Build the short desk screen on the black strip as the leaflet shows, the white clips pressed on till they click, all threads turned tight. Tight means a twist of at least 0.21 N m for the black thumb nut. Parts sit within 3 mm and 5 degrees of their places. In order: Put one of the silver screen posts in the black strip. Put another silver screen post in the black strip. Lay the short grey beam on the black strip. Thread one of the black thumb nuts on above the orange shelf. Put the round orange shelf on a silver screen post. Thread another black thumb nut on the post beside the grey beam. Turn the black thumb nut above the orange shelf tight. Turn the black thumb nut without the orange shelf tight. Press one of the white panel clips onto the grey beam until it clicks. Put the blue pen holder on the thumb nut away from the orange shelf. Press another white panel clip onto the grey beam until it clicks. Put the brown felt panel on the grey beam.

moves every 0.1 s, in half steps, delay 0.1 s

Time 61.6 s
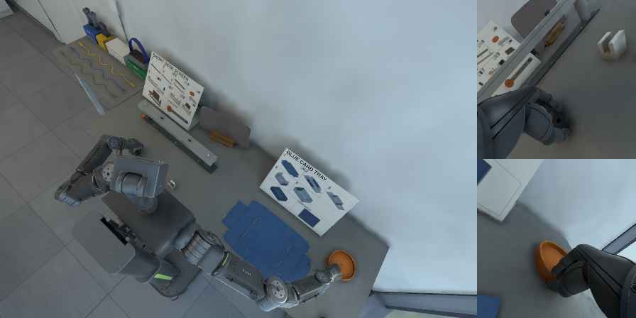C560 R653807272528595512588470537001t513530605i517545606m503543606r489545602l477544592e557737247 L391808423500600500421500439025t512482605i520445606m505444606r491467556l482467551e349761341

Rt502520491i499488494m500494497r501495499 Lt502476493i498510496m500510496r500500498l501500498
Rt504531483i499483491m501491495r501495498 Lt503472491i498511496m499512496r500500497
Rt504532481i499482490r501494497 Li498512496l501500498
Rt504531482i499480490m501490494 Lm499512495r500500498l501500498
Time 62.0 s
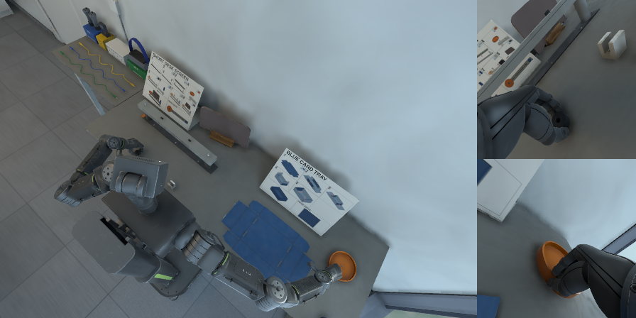C560 R653807272528595512588470537000t514533604i517544605m505542605r489542603l477540592e557737247 L391808423500600500421500439022t513480604i520445606m505445605r491467554l482467549e349761341

Rt503530483 Li498513496r500500498l501500498
R498490499 L500490500r500500498l500500498
R498476499m503491495 L500474500
R500456500 L500456500m501512495r500500498l500500498
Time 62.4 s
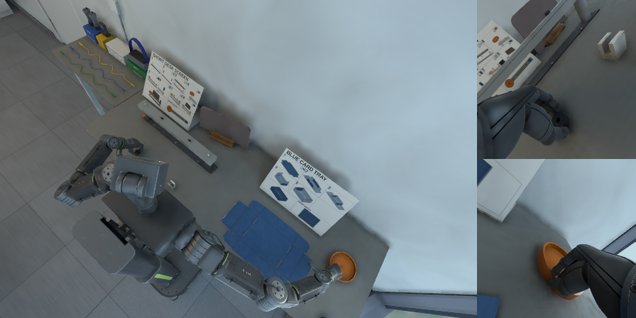C560 R653807272528595512588470537000t514534604i517544606m502541605r489541602l477540592e557736247 L391807423500600500421499439022t513479604i520445606m504445605r492467551l482467546e348761341

R499440502 L497444501
R499438502 L497454501r500499498l500499498
R498446499t502530483i498478489m502493496 L497472501
R498464499
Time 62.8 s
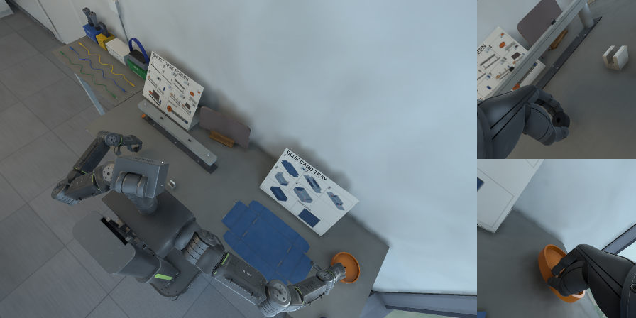C560 R653798273528595512588470537000t514534604i517544606m502540604r489539602l477540592e558729244 L391799423499600500421500439022t513480604i520446606m505445605r492466549l482467544e347759342

R498480499 Lt502475491r500499499l500499499
hold
hold
Rt501530483i498478488m502492495
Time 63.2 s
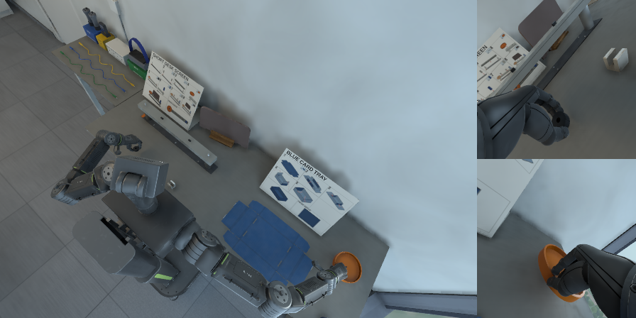C560 R653795272528595512588470537000t515534604i518544606m502540605r489540602l477540592e557726242 L391798423500600500421499439022t513480604i520446606m505445605r492465548l482466543e346758342

Li498513495r500499499l500499500
hold
R498492499t500530483m498493496e499496497 L497494501e500494500
R498482499e499488497 L497484501e500484500
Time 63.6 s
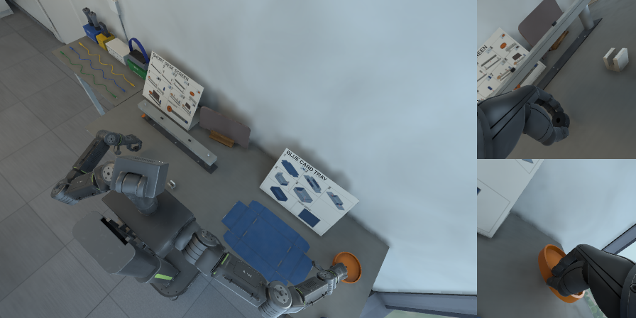C560 R653795272528595512588470537000t515533604i517544606m507540605r489539602l477540592e557726242 L391798423500600500421499439022t512480604i520446605m505445605r492464547l481465543e346758342

R497470501e499474497 L498474499e500472500
R497460501e498462499 L498464499e501462498
R499448502e500452500 L498454499e500452500
R499440502e499444497 L497442501e500446500
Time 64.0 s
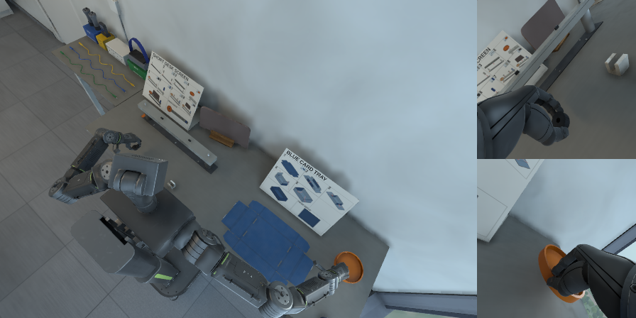C560 R653790272528595512588470537000t515534604i517544606m504540605r489539602l477540592e557722242 L391793423500600500421500439022t512480604i520446605m506445605r492464547l481465543e346755342

R497430501e499436497 L497432501e497442501
R497432501t499529483e498436495 L497434501e497442501
R498438499e499442497 L498442499e500446500
R499446502e500448500 L498448499e500448500
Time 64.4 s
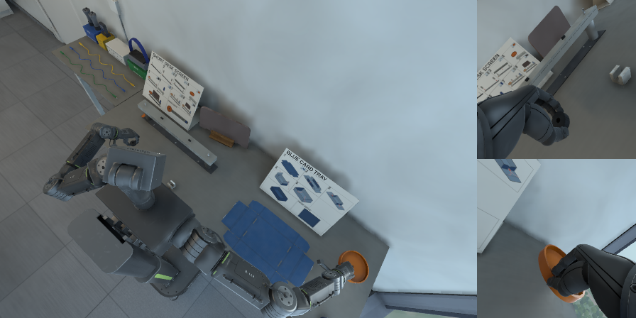C560 R653779272528595512588470537000t514534604i517544606m504541605r489539602l477540592e557712242 L391783423500600500421500439022t512480604i520446605m506445605r492464547l481465543e346745342

R500446500e500448500 L500448500e500448500
R499446502e500448500 L500450500e500448500
R497444501e498446499 L498448499e500448500
R497446501e500446500 L497450501e500448500
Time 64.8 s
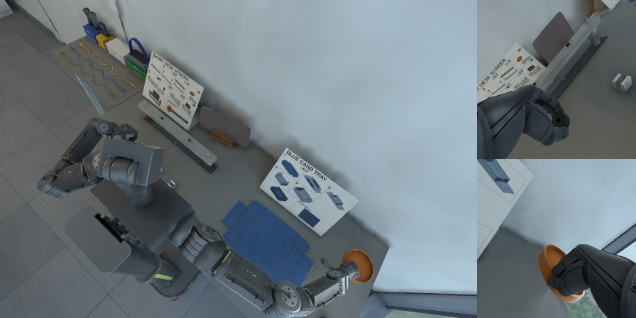C560 R653770272528595512588470537000t514534603i517544606m504541605r489540602l477540592e557703242 L391774423500600500421499439022t512480604i520446605m506445605r492464547l481465543e346736342

R498448499e500448500 L497450501e500448500
R498444499e500446500 L497448501e500448500
R497446501e498448499 L498448499e501448498
R497442501e499444497 L498446499e500446500
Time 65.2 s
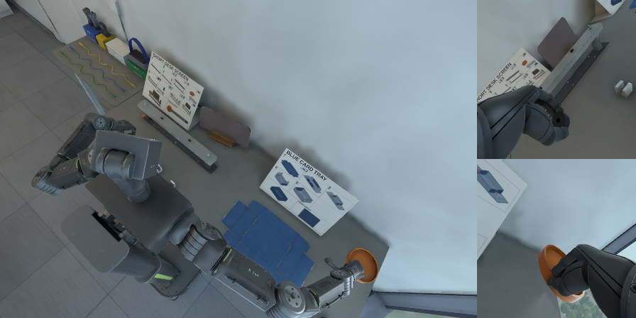C560 R653762272528595512588470537000t514534603i517544606m504541605r489540602l477540592e557694242 L391765423500600500421499439022t512480604i520446605m506445605r492464547l481465543e346728342

R497446501t498529484r502496498e500448500 L498448499e500446500
R498444499e500446500 L497446501e500446500
R497444501e500446500 L497446501e500446500
R497442501e500444500 L497446501t504475492m499513495e500446500
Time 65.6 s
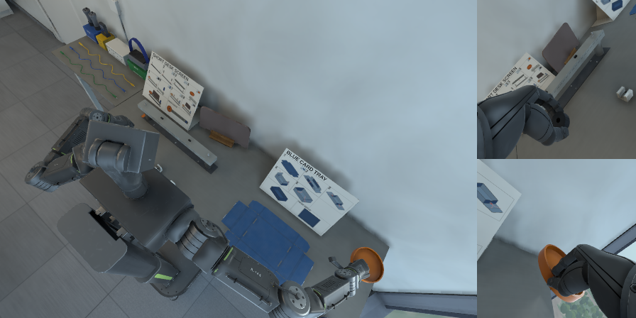C560 R653753272528595512588470537000t514534604i517544606m504541605r490540602l477540592e557685242 L391756423500600500421500439022t512480604i520446605m506445605r492464547l481465543e346719342

R497444501r500497498e500446500 L498448499e500446500
R498444499e500448500 L498448499e500446500
R498444499e500448500 L498448499e500446500
R498446499e500448500 L497448501e500448500
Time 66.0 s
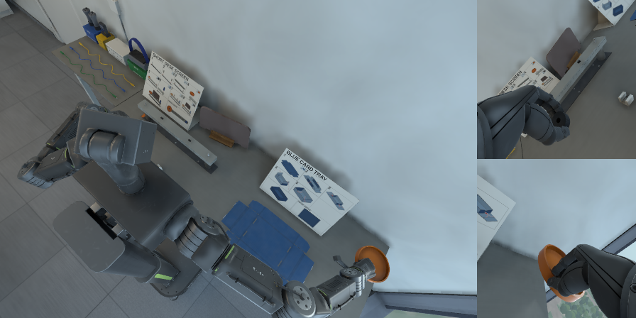C560 R653744272528595512588470537000t514534604i517544606m504541605r490540602l477540592e557676242 L391747423500600500421499439022t514480604i520446605m505446605r492464547l481465543e346710342

R499444502e500446500 L497448501e500448500
R499444502e500446500 L497448501e500448500
R497446501e500448500 L497450501t501474491i498512496m500512495e500448500
R497452501e500452500 L498454499e501450498
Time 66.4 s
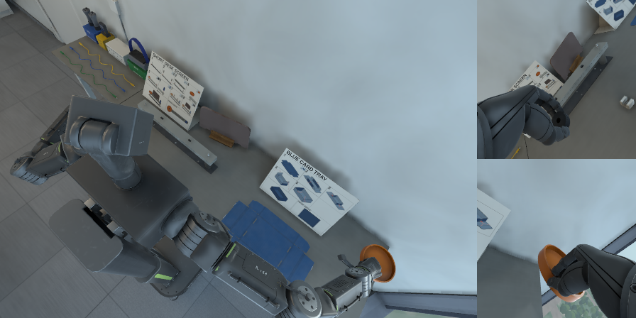C560 R653735272528595512588470537000t514534604i517544606m504541605r490540602l477540592e557667242 L391738423500600500421500439022t514480604i520446605m505446605r492464547l481465543e346701342

R497462501e501460503 L498464499e504454497
R497472501 L498474499e504466497
R498484499
hold
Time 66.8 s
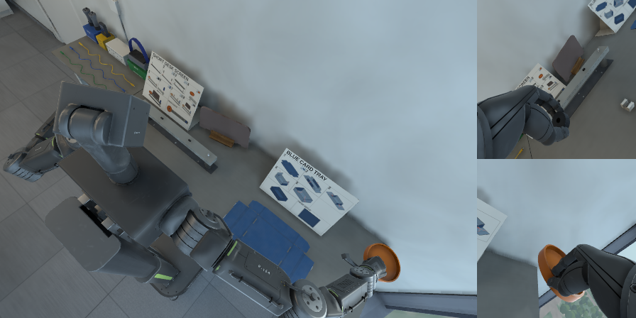C560 R653729273528595512588470537000t514534604i517544606m504541605r490540602l477540592e557660242 L391733423500600500421499439022t513480604i520446605m505445605r492464547l481465543e347693342

hold
hold
L497498501 B500502500
B501509500
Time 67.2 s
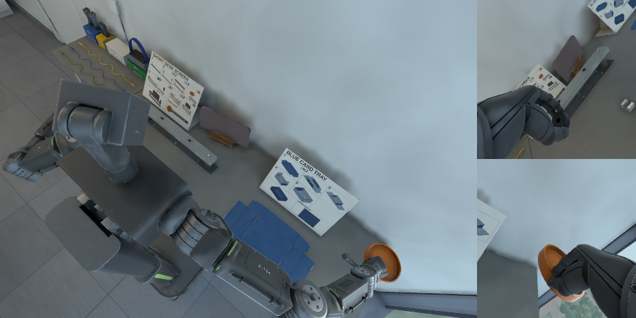C560 R653729272528595512588470537000t514534604i517544606m504541605r490540602l477540592e557660242 L391732423500600500421499439022t513480604i520446605m505445605r492464547l481465543e347692342

B503519500
B505530501
Rt497529484i498477488 B507539501
B508548501
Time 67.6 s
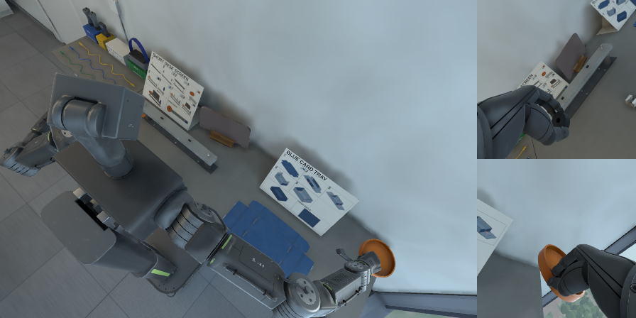C560 R649729277528595512588470537000t514534604i517544606m504541605r490540602l477540592e552659247 L387731428499600500421499439022t513480604i520446605m505445605r492464547l481465543e342692347

B509556501
B510562501
B511565501
B511567501
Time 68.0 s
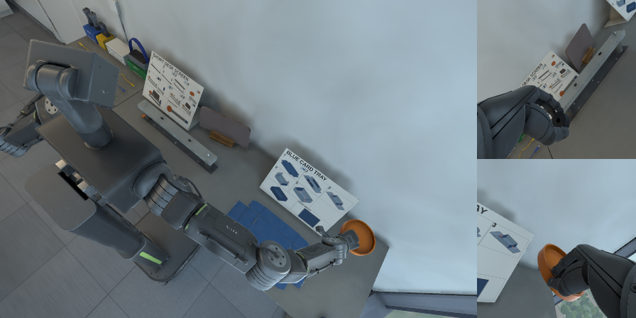C560 R631729298528595512588470537000t513533604i518544606m504541605r490540602l477540592e537659265 L368732448500600500421500439022t513480604i520446605m505445605r492464547l481465543e326692364

B511568501
B510567501
B510564501
B509560501
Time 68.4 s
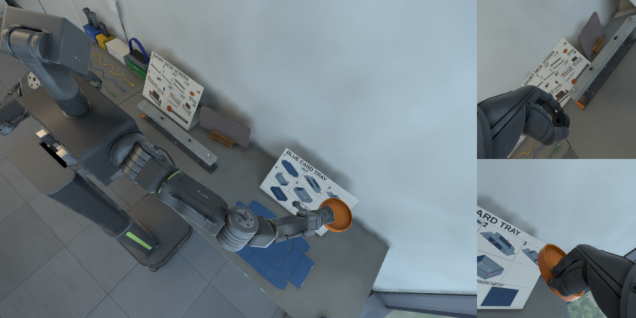C560 R612729320528595512588470537000t513533604i518544606m504541605r490540602l477540592e518660287 L348732470500600500421499439022t513480604i520446605m505445605r492464547l481465543e307692385

R499498497 B509554501
B507545501
B506536501
Rm500494497l501498499 B504526501
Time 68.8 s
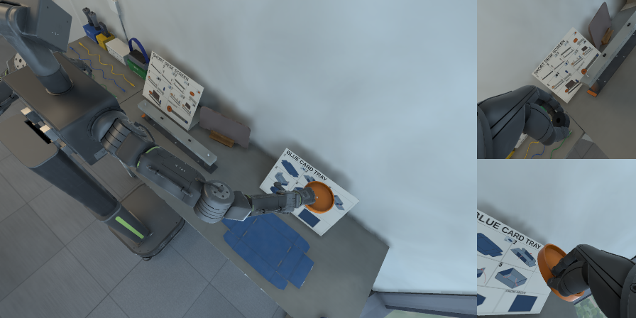C560 R596728338528595512587470538000t513533604i518544606m504541605r490540602l477540592e503660304 L332733486500600499421500438022t513480604i520446605m505445605r492464547l481465543e291692402

B503516500
hold
hold
hold
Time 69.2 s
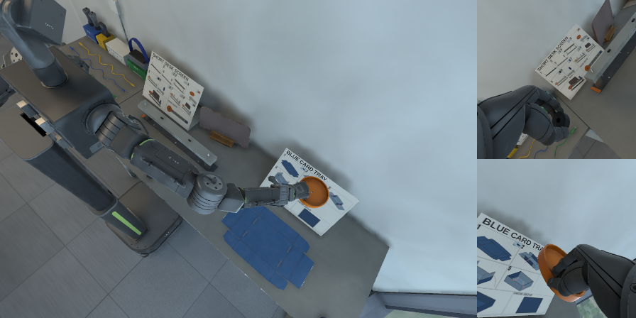C560 R593728342528595512588470538000t513533604i518544606m503541605r490540601l477540592e497660310 L329732490500600500421500438022t513480604i520446605m505445605r492464547l481465543e286692408

hold
hold
hold
R477488515500494500500
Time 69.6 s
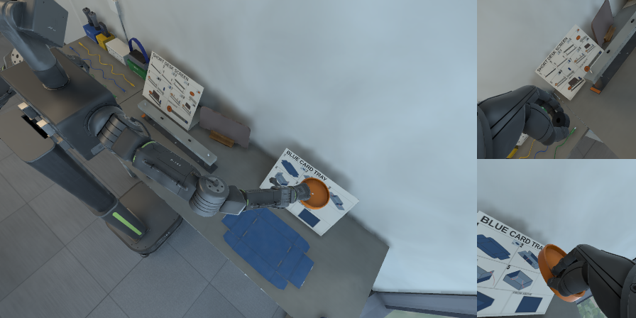C560 R593729341528595512588470538000t513533604i518544606m503541605r490540601l477540592e498660310 L330732489499600500421499438022t513480604i520446605m505445605r492464547l481465543e286692407

R460484525500488500500
R446480535500482500500r501498499l502498499
R440478539501480498500
R434476541501480498500 Le500500500
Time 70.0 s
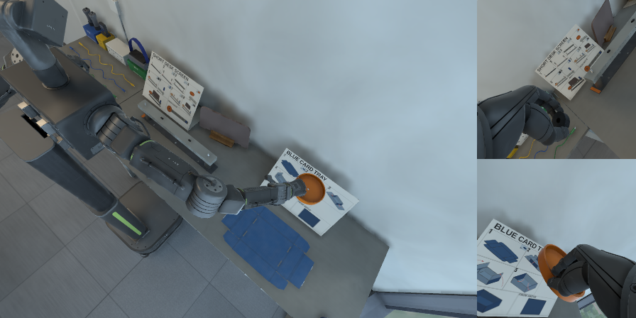C560 R587727345527595514585470543000t513533604i518544606m503541605r490540602l477540592e496655307 L329732489499600500421499438022t513480604i520446605m505445605r492464547l481465543e286692407

R425476545501478498500
R411472556500472500500
R397480566500468500500
R390482570502468501500
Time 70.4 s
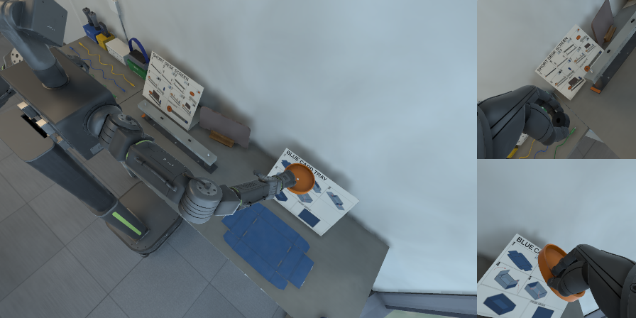C560 R575723353526595517578469555000t513533604i518544606m503541605r490540602l478540592e493648302 L329732490500600500421499438022t513480604i520446605m505445605r492464547l481465543e286692407

R390490572502468501500
R392496571502470501500
R395504570500472500500 Lt501475491m500513493
R398510569500474500500e501486503
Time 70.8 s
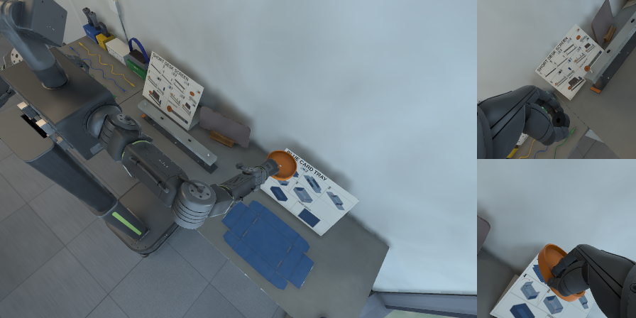C560 R557722365522595522567469567000t513533604i518544606m503541605r490540602l478540592e489644298 L329732489500600500421500438022t513480604i520446605m505445605r492464547l481465543e286692407

R400516568500476500500t497529484i497477487r500499499e508490511
R401520566502476501500
R401522566502476501500
R402522565502476501500 Lt503474491m499514494
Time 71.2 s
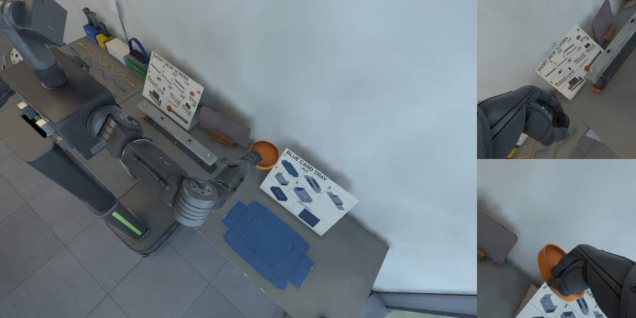C560 R540725376519595524557469576000t513533604i518544606m503540605r490541601l478540592e490642299 L329732490500600500421500438022t511480604i520446605m506445604r492464547l481465543e286692407

R402522565500478500500 Lt504473491
R402524565500478500500 Lt504472490i498513496
R403524563500478500500
R403524563502478501500 Lt504471489m498515493
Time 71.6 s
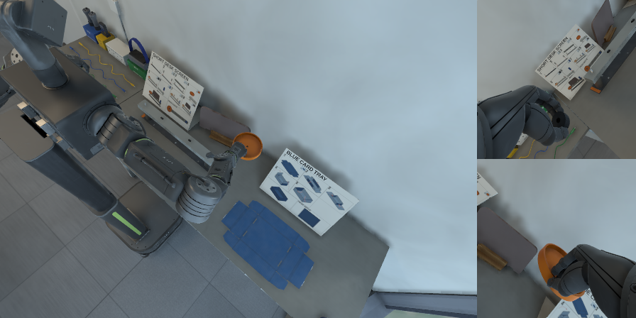C560 R524729387516595526547469583000t513533604i518544606m503540605r490541601l478540592e492644302 L329732490500600500421500438022t512480604i521446605m506445605r492464547l481465543e286692407

R403522563502478501500 Li497513495
R403522563500478500500
R403524563500478500500
R403522563501476498500
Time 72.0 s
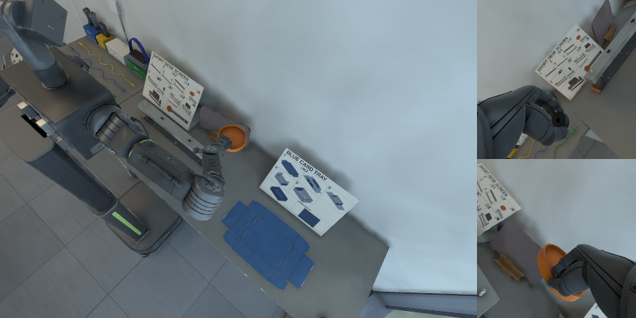C560 R507733398512595528536469588000t513533604i518543606m503540605r490541601l478540592e495652305 L329732490500600500421500438021t512480604i520446605m504445604r492464547l481465543e286692407

R404524561502476501500i497477487r500499500 Lt504475491i498512496m501514494
R404524561500478500500e513566540
R403524563500478500500e517564551
R405522564501478498500e519558564
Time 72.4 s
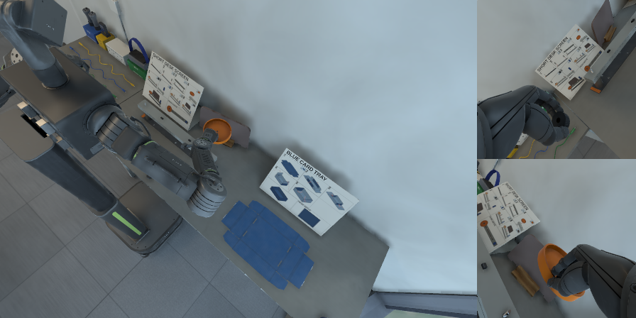C560 R493737407509595530526469592000t513533604i518544606m503540605r490541602l478540592e497663310 L329732490500600500421500438022t513480604i520446605m505445604r492464547l481465543e286692407

R405522564500478500500e518556570
R403522563500478500500e517554578
R403522563500478500500e516550584
R404522561503476499500e510548590
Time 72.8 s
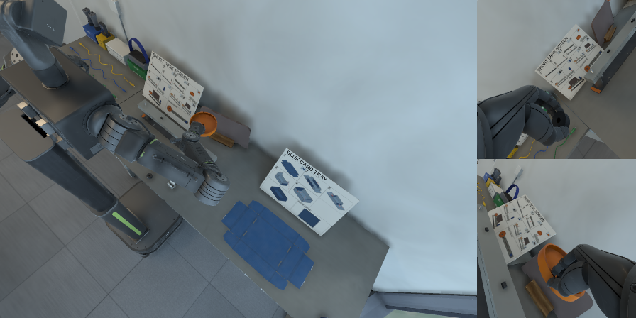C560 R475742419505595531513469594000t513533604i518544606m503540605r490541602l478540592e500673322 L329732490500600500421499438022t513480604i520446605m505445604r492464547l481465543e286692407

R404522561502476501500e507544596
R404524561500478500500e505540601
R404524561500478500500e498536609 Lt502475491m499513494
R406522562500478500500e494530614
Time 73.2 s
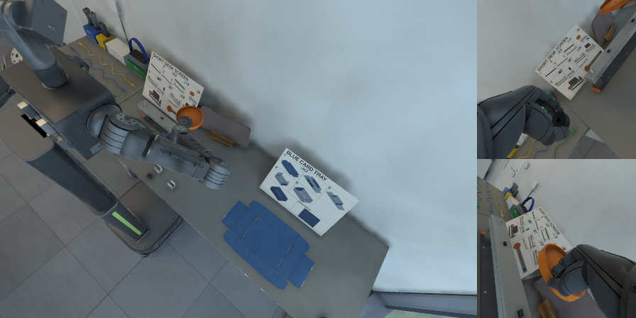C560 R460745429501595531501469595000t513533604i518544606m503540605r490541602l478540592e502681338 L329732490500600500421499438022t513480604i520446605m505445604r492464547l481465543e286692407

R404522561500478500500e489524618
R404522561500478500500e482516623
R404522561501478498500e475508629
R404522561503478499500e469498632
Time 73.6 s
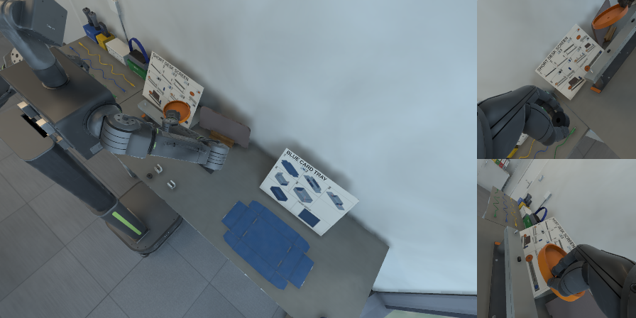C560 R442750441497595531488469594000t513533604i518544606m503540605r490541602l478540592e500686357 L329732490500600500421499438022t513480604i520446605m504445604r492464547l481465543e286692407

R405522559502478501500e461492635
R405522559500478500500e451484637
R405522559500478500500e440476636 Lt501475491
R405522559500478500500e426472633
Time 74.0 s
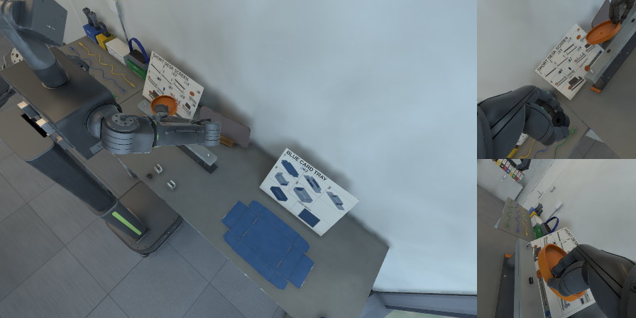C560 R426755452493595531476469592000t513533604i518544606m503540605r490541602l478540592e494685380 L329732490500600500421499438022t513480604i520446605m504445604r492464547l481465543e286692407

R405520559500478500500e418470622
R407520560501478498500e410472611
R407522560501478498500e406484593
R408526558501478498500e406502571
